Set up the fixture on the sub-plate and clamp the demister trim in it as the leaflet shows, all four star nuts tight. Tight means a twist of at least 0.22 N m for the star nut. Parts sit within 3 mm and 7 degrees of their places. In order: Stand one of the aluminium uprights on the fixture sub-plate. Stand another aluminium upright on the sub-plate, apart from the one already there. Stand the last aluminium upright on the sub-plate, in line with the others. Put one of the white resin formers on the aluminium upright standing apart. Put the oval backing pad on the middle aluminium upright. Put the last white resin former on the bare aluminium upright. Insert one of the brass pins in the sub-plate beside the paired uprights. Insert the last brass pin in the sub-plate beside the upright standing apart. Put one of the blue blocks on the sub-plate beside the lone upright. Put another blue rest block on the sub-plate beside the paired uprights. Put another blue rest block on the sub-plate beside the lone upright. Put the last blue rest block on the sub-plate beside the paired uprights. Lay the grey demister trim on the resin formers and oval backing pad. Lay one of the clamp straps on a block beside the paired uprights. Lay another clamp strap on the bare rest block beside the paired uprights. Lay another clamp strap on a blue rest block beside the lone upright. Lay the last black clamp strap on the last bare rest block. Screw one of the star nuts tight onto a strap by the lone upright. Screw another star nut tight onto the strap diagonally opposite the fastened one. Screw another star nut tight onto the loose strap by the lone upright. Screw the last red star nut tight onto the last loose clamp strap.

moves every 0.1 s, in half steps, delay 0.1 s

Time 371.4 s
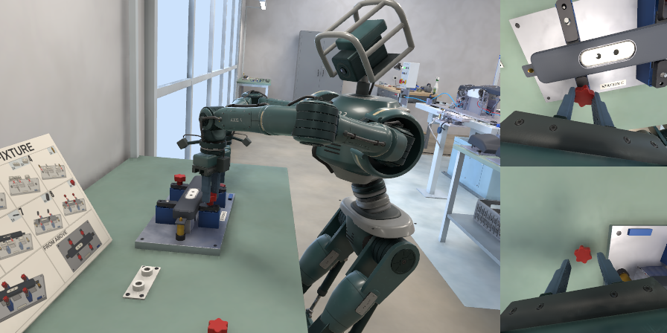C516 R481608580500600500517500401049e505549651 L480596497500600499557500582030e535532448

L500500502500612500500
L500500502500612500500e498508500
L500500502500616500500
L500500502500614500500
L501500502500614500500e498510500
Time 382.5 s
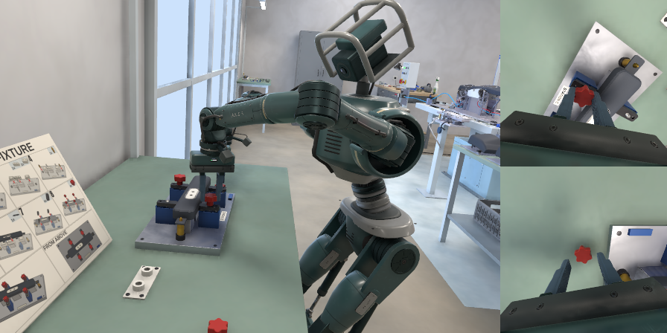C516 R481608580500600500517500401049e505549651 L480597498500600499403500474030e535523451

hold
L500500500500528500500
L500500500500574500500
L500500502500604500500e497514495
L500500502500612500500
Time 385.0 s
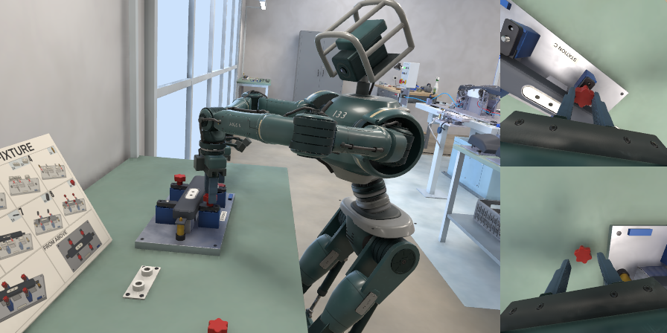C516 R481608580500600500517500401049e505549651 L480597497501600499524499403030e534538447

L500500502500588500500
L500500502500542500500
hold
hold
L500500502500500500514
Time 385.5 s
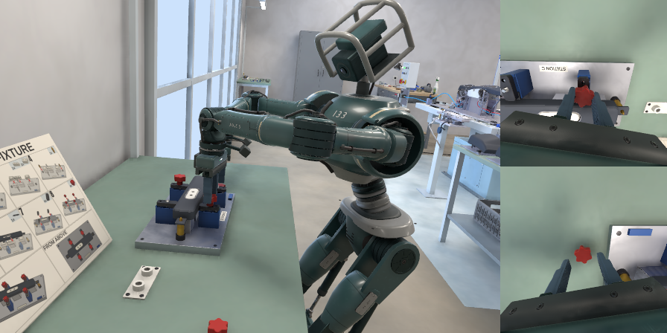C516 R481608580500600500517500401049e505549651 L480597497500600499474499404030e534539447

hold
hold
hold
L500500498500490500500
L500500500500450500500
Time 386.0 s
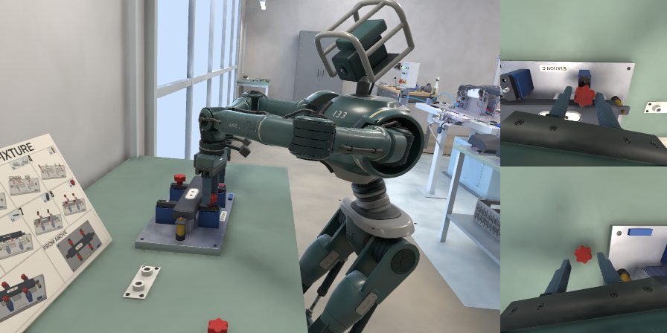C516 R481608580500600500517500401049e505549651 L480597498500600499474499403044e534539447

L500500500500408500500e502490500
L500500500500392498500
L500500500500386500500
L500500500500386500500e502490500
L500500500500386500500
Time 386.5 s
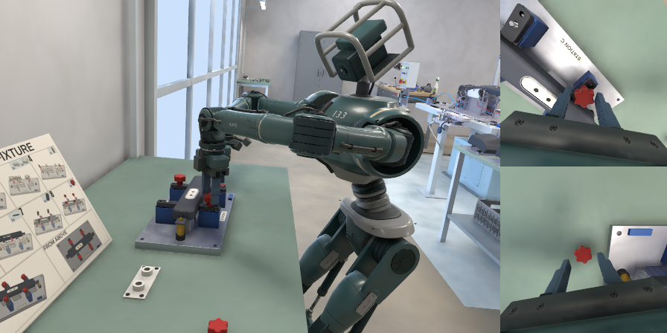C516 R481608580500600500517500401049e505549651 L480597498501600499560499420044e534538447

L500500500500386500500
L500500500500386500500e502488500
L500500500500386500500
L500500500500384500500
L500502500500384500500e501488502
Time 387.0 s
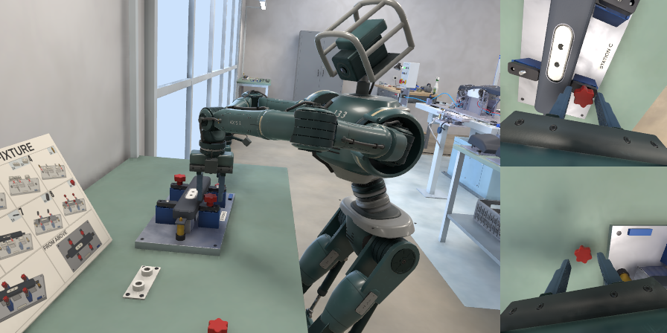C516 R481608580500600500517500401049e505548651 L480597498500600499599500516044e534535447

L500500500500388500500
L500498500500388500500
L500500500502386500500e501488502
L500500500502386500500
L500498500500388500500
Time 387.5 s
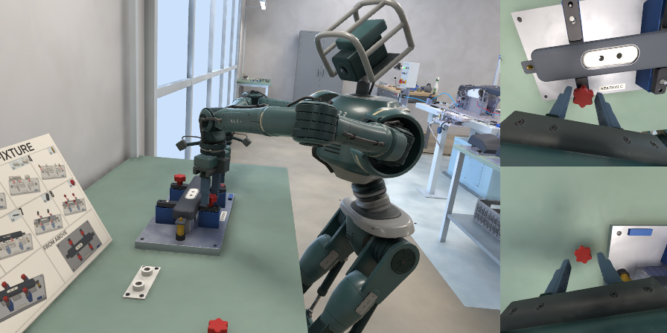C516 R481608580500600500517500401049e505549651 L480597498500600499531501595044e535532448

L500500500500384498500e501484506
L500500500500386498500
L500500500500388500500
L500500500500388500500e501488504
L500500500500388500500
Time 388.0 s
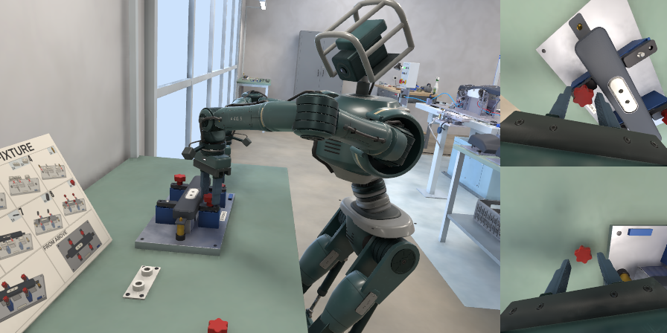C516 R481608580500600500517500401049e505549651 L480597498500600499431501572044e535529449

L500500500500384500500e502480507
L500500498500386500500
L500498498500394500460
L500500500500434500460
L500500500500478500460
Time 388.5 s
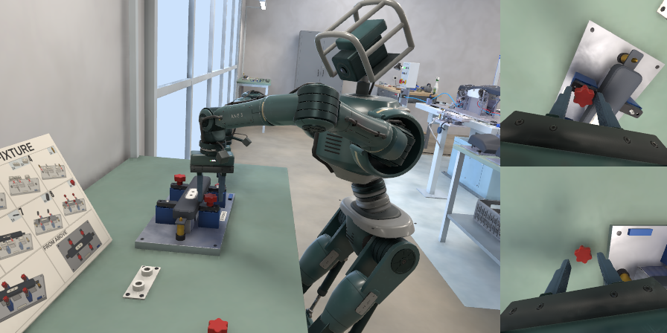C516 R481608580500600500517500401049e505549651 L480597498500600499402500479044e535525451

L500500500
hold
hold
L500500500500500500462
hold
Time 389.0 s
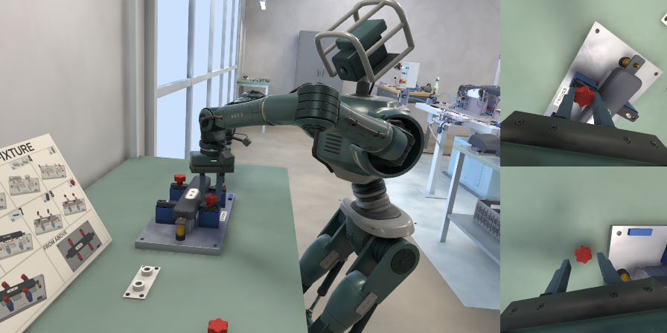C516 R481608580500600500517500401049e505549651 L480597498500600499403500475030e535524451

L500500500500508500500
L500500500500548500500e500502500
L500500500500590500500
L500500500500608500500
L500500500500612500500e499512494
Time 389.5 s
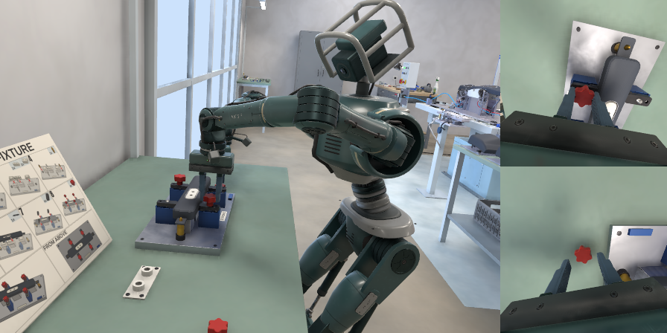C516 R481608580500600500517500401049e505549651 L480597498500600499402501520030e535526450

L500500500500610500500
L500500502500610500500
L500500502500610500500e499512496
L500500502500610500500
L500500502500610500500e501508496
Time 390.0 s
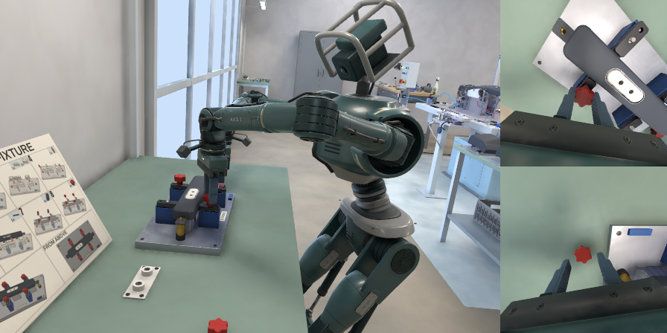C516 R481608580500600500517500401049e505549651 L480597497500600499470501595030e535530449

L500500502500612500500
L500500502500614500500
L500500502502610500500e499510498
L500500502502610500500
L500500502500612500500
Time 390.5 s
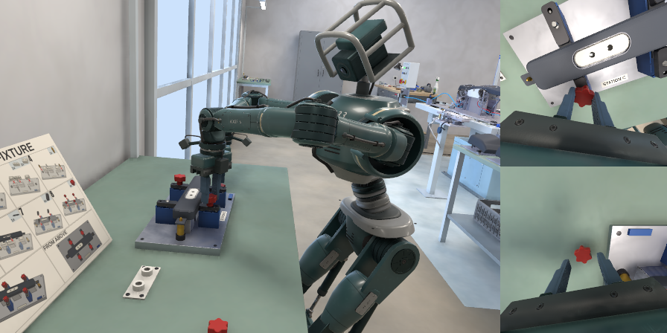C516 R481608580500600500517500401049e505549651 L480597497501600499569500572030e534533448

L500500502502610500500e499512498
L500500502502610500500
L500500502502612500500e501510496
L500500502500612500500
L500500502500612500500e500506498
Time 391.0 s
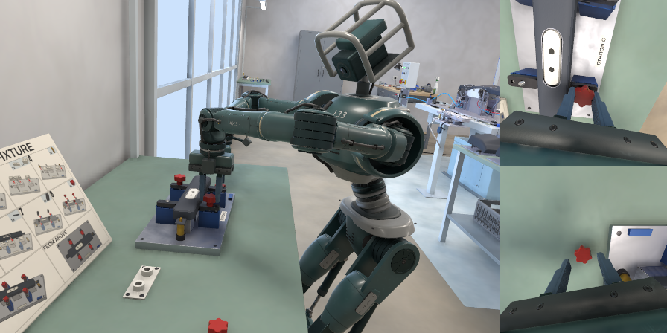C516 R481608580500600500517500401049e505549651 L480597497501600499597499475030e534536447

L500500502500612500500
L500500502500610500500
L500500502500608500500e500506498
L500500502500600500500
L500500502500582500500
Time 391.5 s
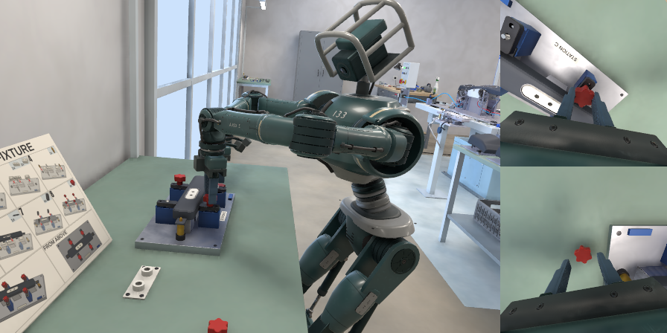C516 R481608580500600500517500401049e505548651 L480597497501600499529499404030e534538447

L500500502500550500500
hold
hold
hold
R500522502 L500500502500504500514
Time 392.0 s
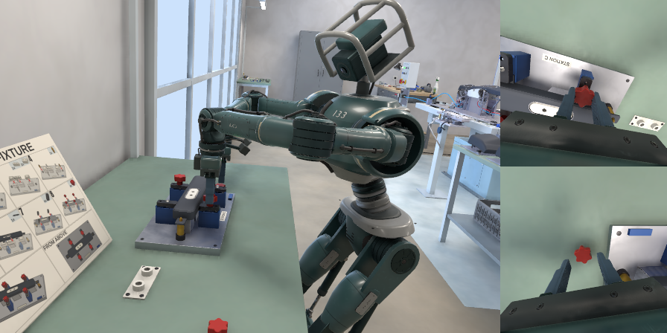C516 R481608580500600500517500401049e505548651 L480597497501600499500499400030e534539447

R501542502 L500498502
R501538502 L500486500
R500524500498502500460 L502472499e501482502
R500512498498502500460 L502462499e504478501
R500500500500500500460 L500460498e504480501
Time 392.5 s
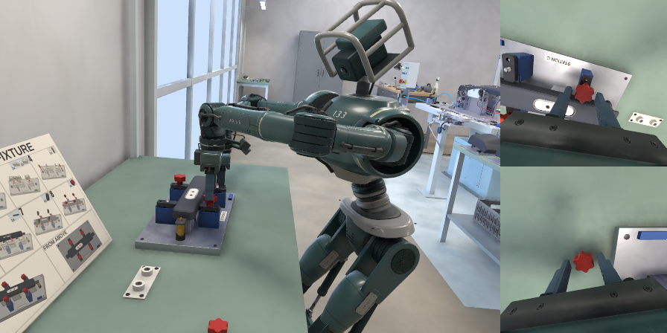C516 R481616580501600500516499401044e505552652 L480593498501600499499499400044e534537447

R500476500500500500460 L497472487500496500500
R499452498500498500500 L495490470500490500500
R498424481500490500500 L492500440500482500500
R499404461500478500500 L488502413500474500500
R499404430500462500500 L488500398500470500500e533502465
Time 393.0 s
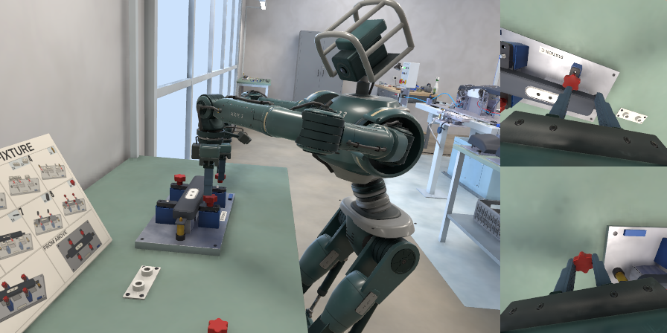C516 R481603577500600499522499402029e505548651 L479588488501600499509499400044e537535444

R500422405502448500500 L489500403500472500500e530502470
R500454391502440500500 L490502430500480500500e521502480
R500482383500434500500 L494504455500486500500
R501498387498438500500 L496502481
R500502399498444500500e482496403 L499500494
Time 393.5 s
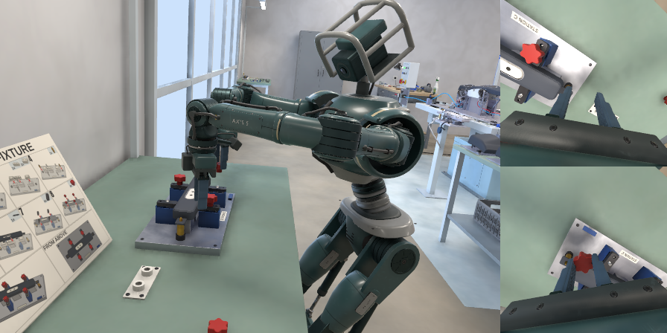C516 R482589549501600500569500428029e495540627 L477589468501600500529499404044e544536437

R498512432498462501500
R499522461498478501500
R500520482500488500500
R500510492500494500500
R499504496
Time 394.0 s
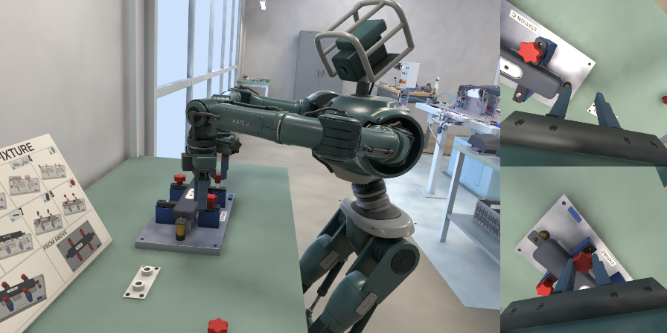C516 R482592535501600500586499449029e492541610 L477589468501600499528499404044e544536437

hold
hold
hold
R500504500
R500510502500502500500
R500512502
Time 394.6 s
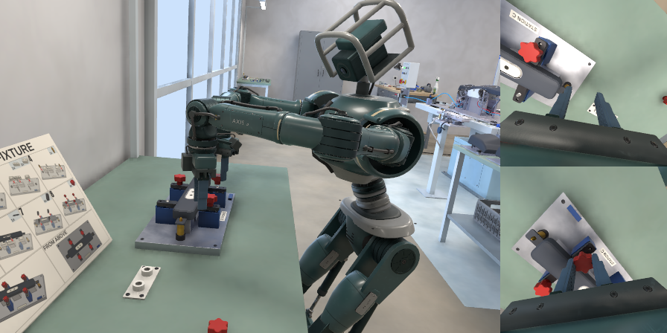C516 R482593535501600500586499449029e492542610 L477589468501600499528499404044e544536437

R500510500500508500500
R498506500500550502500
R498504500500594500500
R498504500500612500500
R498504500500616500500
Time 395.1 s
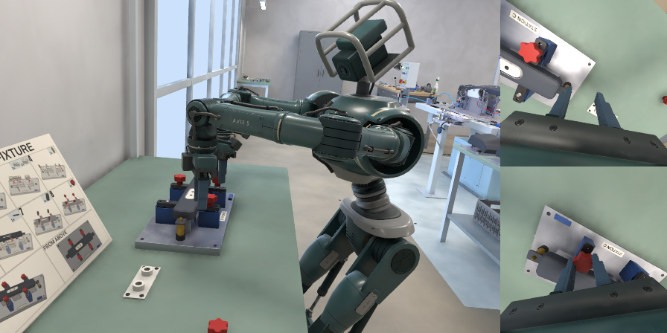C516 R482595535501600500552499415029e492543610 L477588468501600499528499404044e544536437

R498504500500616500500e501488502
R498504500500616500500
R498504500502616500500
R498504501502616500500
R498504501500618500500
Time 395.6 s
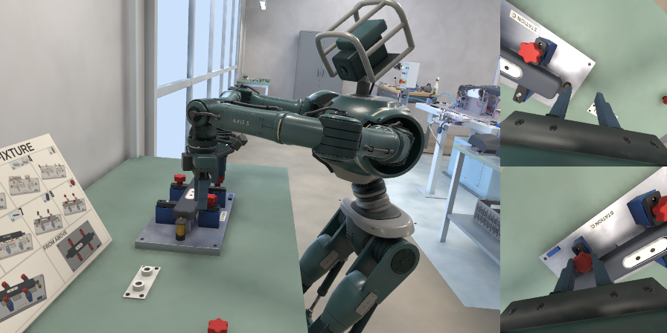C516 R482595535501600500448500415029e492540610 L477589468501600499528499404044e544536437

R498504501502618500500
R498504501502616500500
R500504502502616500500e502484499
R500504502502616500500
R500504502502616500500
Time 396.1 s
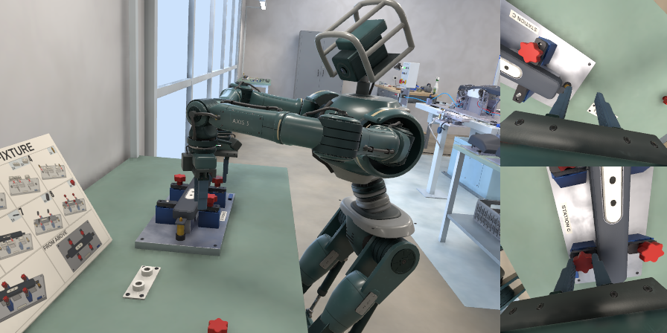C516 R482595535501600499400501509029e493538610 L477589468501600499528499404044e544536437

R500504502502616500500
R500504502500616500500
R500504502500618498500
R500504502502614499500
R500504502500616498500e503484497
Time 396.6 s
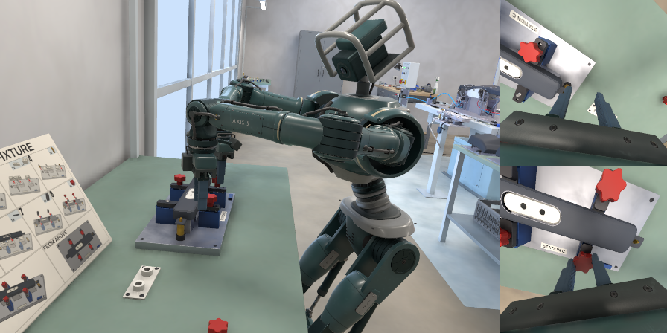C516 R482595535500600500465500593029e493535610 L477589468501600499528499404044e544536437

R500504502500616498500
R500504502500616498500
R500504502500616498500
R500504502500616498500
R500504502500608500500
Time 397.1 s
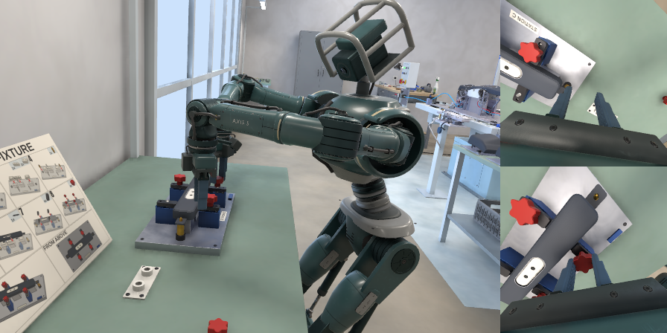C516 R482595535501600500568500573029e494531609 L477589468501600499528499404044e544536437

R500504502500566500500
R500504502500524498500
hold
hold
R500504502500498500514
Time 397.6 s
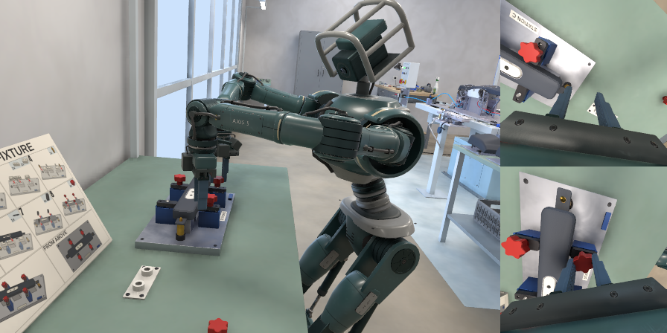C516 R482595535501600500592499540029e494529609 L477589468501600499528499404044e544536437

hold
hold
hold
R500500500500492498500
R500498500500452500500
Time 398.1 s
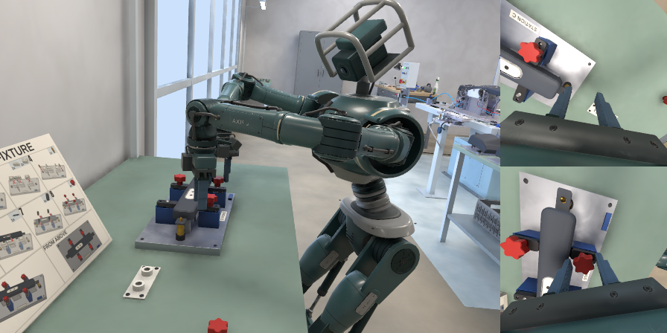C516 R482596535501600500591499541043e494530609 L477589468501600499528499404044e544536437

R500498498500408500500e500504502
R500498500500390500500
R500500500500388500500
R500500500500386500500
R500500500500384500500
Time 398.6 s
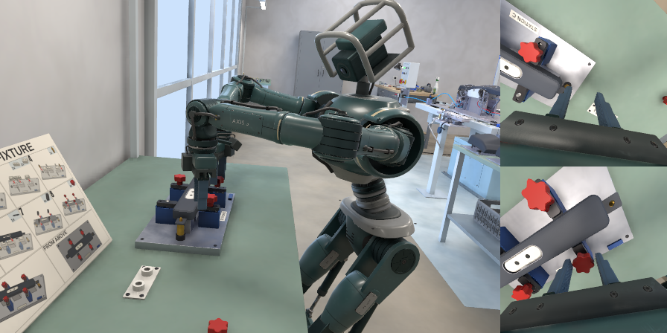C516 R482595535501600500524500597043e494532610 L477589468501600499528499404044e544536437

R500500500500386500500
R500500500500386500500
R500500500500386500500
R500500498498388500500
R500502500500386500500
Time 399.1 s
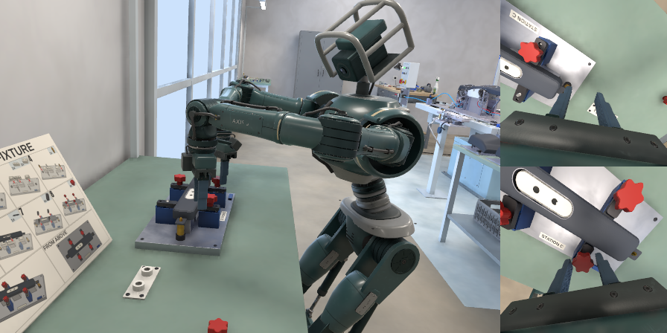C516 R482595535501600500425500566043e493536610 L477589468501600499528499404044e544536437

R500500500500388500500
R500500498500384500500
R500500500500386500500e500504502
R500500500500386500500
R500500500500386500500
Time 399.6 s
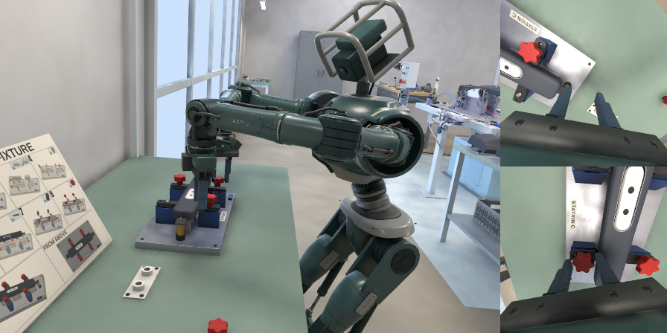C516 R482595535501600500407500464043e493539610 L477589468501600499528499404044e544536437

R500500500500388500500
R500500500500384500500
R500500500500386500500
R500500500500386500500
R500500500502388500500
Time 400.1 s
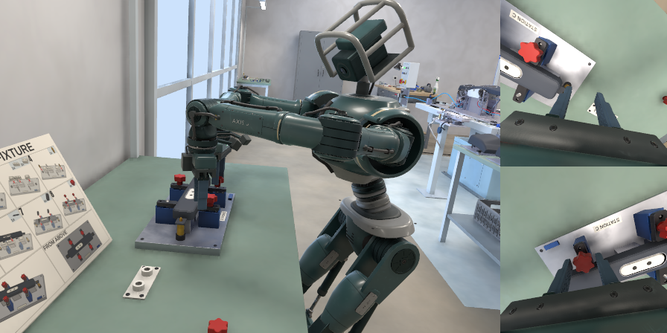C516 R482595535501600499488499401043e492542611 L477589468501600499528499404044e544536437

R500500500502386500500
R500500500500384498500
R500502500500392498460
R500502500500436500460
R500500500500478500460
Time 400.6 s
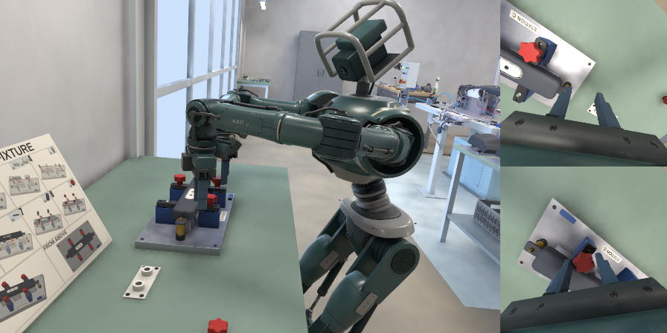C516 R482596535501600500578499438039e492544610 L477589468501600499528499404044e544536437

R500498500500496500465
hold
hold
R500498500500510500500e500492498
R500498500500550500500e501486502
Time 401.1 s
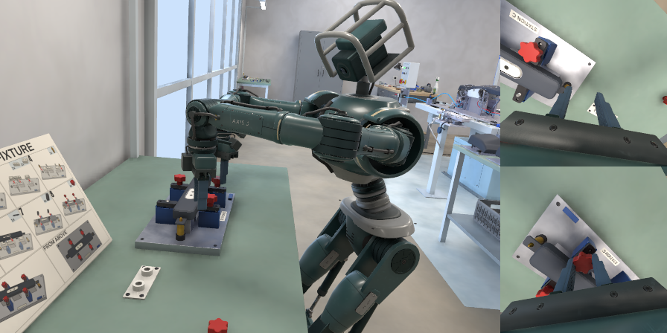C516 R482596535501600500580499441029e492544610 L477589468501600499528499404044e544536437

R500500500500592500500
R500500500500610500500
R500500500500612500500
R498500501500614500500
R498500501500616500500
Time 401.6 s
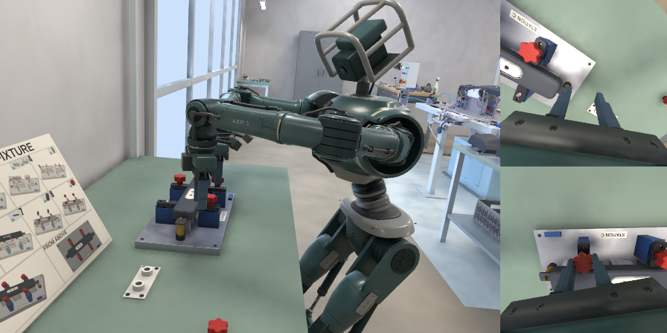C516 R482596535501600500503500400029e492542610 L477589468501600499528499404044e544536437

R500500502502614500500
R500500502502616500500
R500500502502614500500e502486500
R500500502502614500500
R500500502502612500500
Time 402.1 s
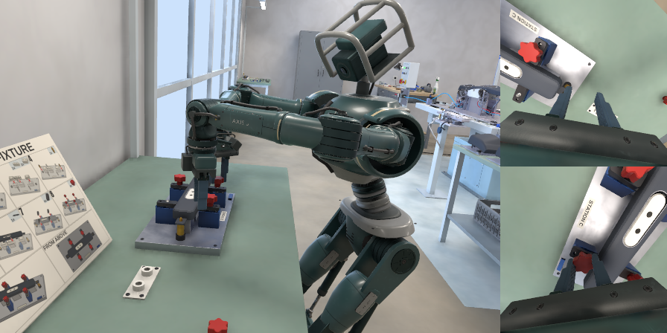C516 R482596535501600499413501451029e492540611 L477589468501600499528499404044e544536437

R500500502502616500500
R500500502502614500500
R500500502502614500500
R500500502502612500500e503484497
R500500502500614498500
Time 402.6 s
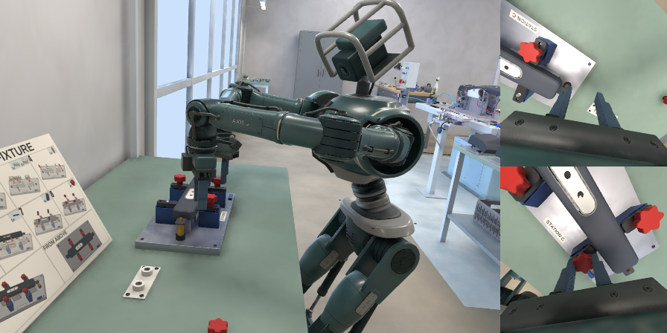C516 R482596535500600500416501554029e493538610 L477589468501600499528499404044e544536437

R500500502500614498500
R500500502500614498500
R500500502500614498500
R500500502500614498500e503482497
R500500502500614498500
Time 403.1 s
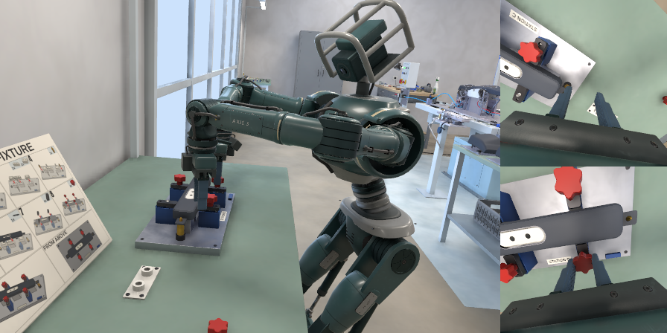C516 R482596535500600500510500599029e493534610 L477589468501600499528499404044e544536437

R500500502500614500500
R500500502500616500500
R500500502500608498500
R500500502500564500500
R500500502500522500500
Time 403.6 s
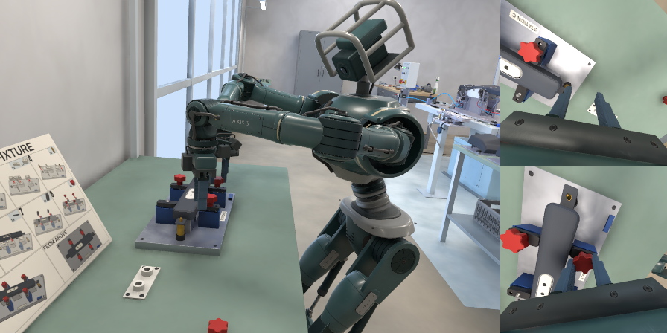C516 R482596535501600500590499544029e494530609 L477589468501600499528499404044e544536437

L500500500
hold
R500498502500500500514
hold
R500500500
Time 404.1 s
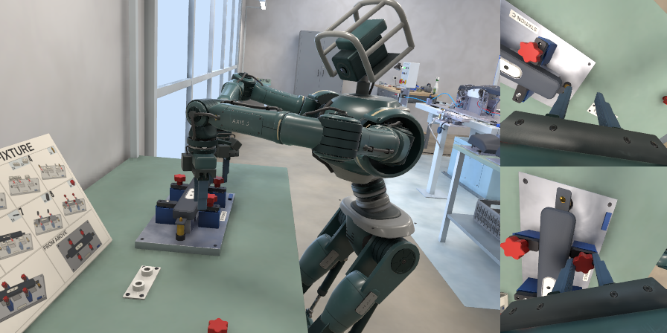C516 R482596535501600500592499540038e494530609 L477589468501600499528499404044e544536437

hold
R500502500500490500500
R500500500500450500500
R500500500500408498500
R500500500500390498500
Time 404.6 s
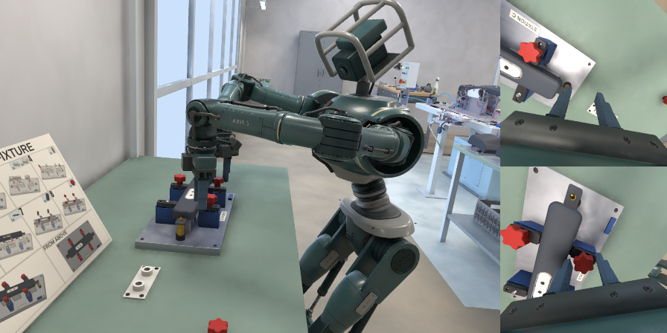C516 R482596535501600500578499562043e494530609 L477589468501600499528499404044e544536437

R500500500500386500500
R500500500498388500500
R500500500498386500500e500504502
R500500500500386500500
R500498498500386500500
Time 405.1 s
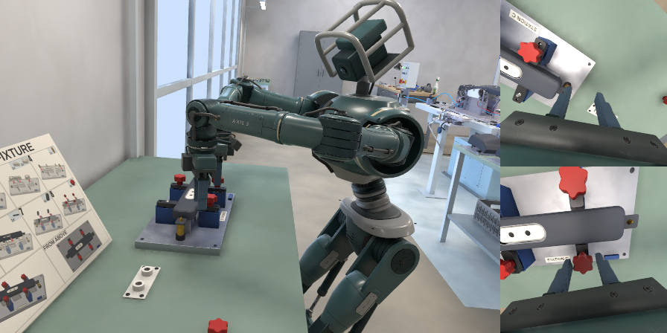C516 R482596536501600500482500598043e493534610 L477589468501600499528499404044e544536437

R500500498500386500500
R500500500500384500500
R500500500498386500500
R500502502498386500500
R500500500500388500500
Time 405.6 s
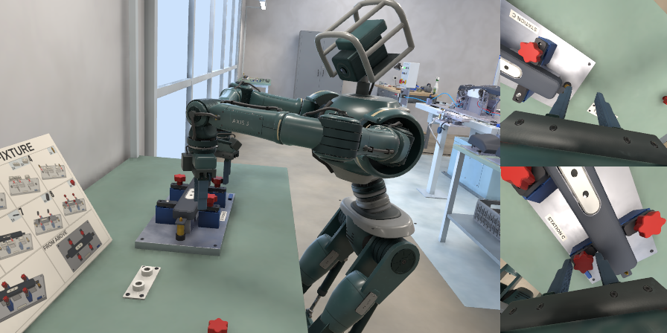C516 R482596535501600500404501529043e493537610 L477589468501600499528499404044e544536437

R500500498500386500500
R500500498500388500500
R500500502500386500500
R500500500500386500500
R500500500500386500500
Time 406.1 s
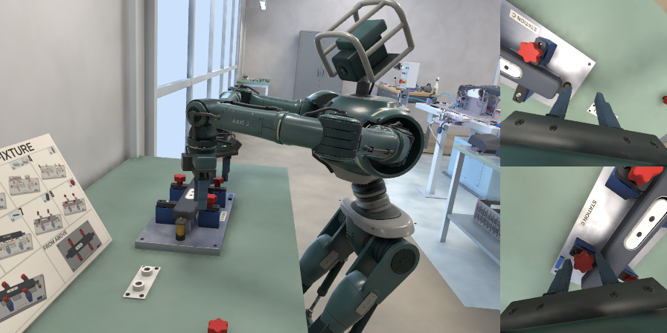C516 R482596535501600500430501428043e492540610 L477589468501600499528499404044e544536437

R500500500500386500500
R500500500500388500500e500500500
R500500500500386500500
R500500500500384500500
R500500500500386500500
